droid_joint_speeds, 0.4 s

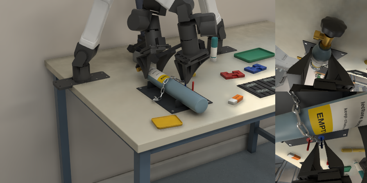R joints 46 21 98 51 81 -42, 316 -34 798, 1 24 -97, -100 1 -1, 19. L joints 74 25 96 44 116 72, 215 -100 793, 50 -12 -86, 1 99 -13, 50. Camera 1472 -882 1403, -79 45 -41, 50 87 0

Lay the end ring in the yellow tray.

[0.00, -0.04, -0.12, 0.17, 0.00, 0.00, 0.82, 0.00, 0.00, 0.00, 0.00, 0.00, 0.00, 0.37]
